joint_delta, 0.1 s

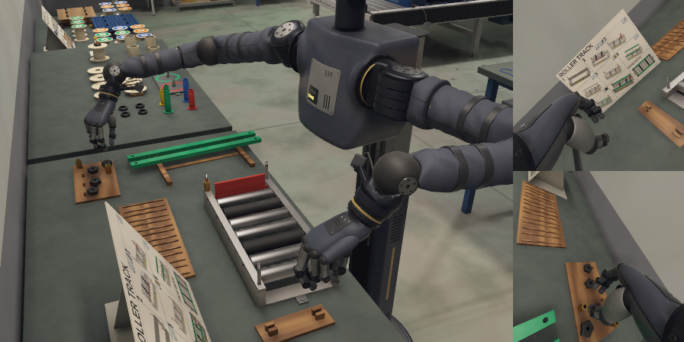R joints 56 66 -59 63 109 -59 -55, 575 -497 115, 0 1 -100, 79 62 1, 27, tips 15 26 124, 24 68 125, 6 68 125, -10 40 66, -22 39 60. L joints 96 103 -94 116 91 -55 -2, 421 461 234, 0 0 -100, -97 26 0, 27, tips 15 -26 125, 24 -68 126, 6 -68 125, -10 -40 66, -21 -39 59. Torso joints 772. Base. Camera 837 1027 830, -40 -78 -49, -88 47 -2

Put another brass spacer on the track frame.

R473459509425508518440501t500500500i500500500m500500500r500500500l500500499 L500501500500501500498501t500500500m500500500r500500500l500500500 B500500500
